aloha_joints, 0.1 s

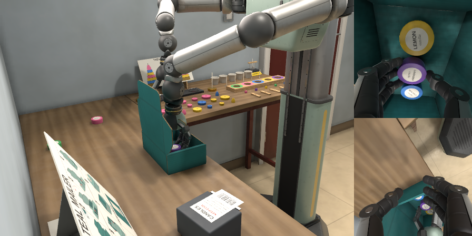R joints 92 43 -104 110 -69 -9 6, 519 -178 156, 14 9 -99, -86 51 -7, 38, tips 0 -28 145, 23 27 146, 0 27 146, -23 27 146. L joints 81 6 -112 62 -60 6 -33, 589 13 38, -1 -12 -99, 100 -2 -1, 49, tips 0 32 145, 23 -27 147, 0 -35 147, -23 -25 146. Torso joints 832. Base. Camera 1042 947 566, -42 -83 -37, -88 47 -5
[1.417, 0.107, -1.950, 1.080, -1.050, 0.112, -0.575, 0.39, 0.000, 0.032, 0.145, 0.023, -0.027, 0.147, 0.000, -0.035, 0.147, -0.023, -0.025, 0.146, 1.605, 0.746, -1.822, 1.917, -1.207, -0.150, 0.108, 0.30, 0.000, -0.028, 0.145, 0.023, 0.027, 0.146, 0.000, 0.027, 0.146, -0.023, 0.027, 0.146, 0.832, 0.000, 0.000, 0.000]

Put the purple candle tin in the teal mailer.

[1.401, 0.100, -1.958, 1.061, -1.036, 0.107, -0.582, 0.27, 0.000, 0.018, 0.141, 0.023, -0.021, 0.145, 0.000, -0.022, 0.145, -0.023, -0.021, 0.145, 1.605, 0.747, -1.822, 1.917, -1.207, -0.149, 0.108, 0.30, 0.000, -0.028, 0.145, 0.023, 0.027, 0.146, 0.000, 0.027, 0.146, -0.023, 0.027, 0.147, 0.832, 0.000, 0.000, 0.000]
